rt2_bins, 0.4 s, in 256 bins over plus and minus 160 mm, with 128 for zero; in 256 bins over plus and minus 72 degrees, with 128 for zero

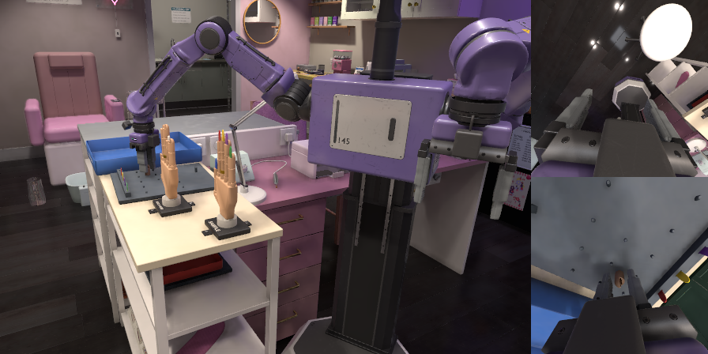R 242 -698 43, 0 1 -100, 99 13 0, 29. L 505 248 244, 0 0 -100, 0 -100 0, 94. Base. Camera 1115 268 475, -81 -47 -35, -51 86 2

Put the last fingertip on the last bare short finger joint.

0 128 129 126 128 128 128 254 128 128 128 128 128 128 0 128 128 128
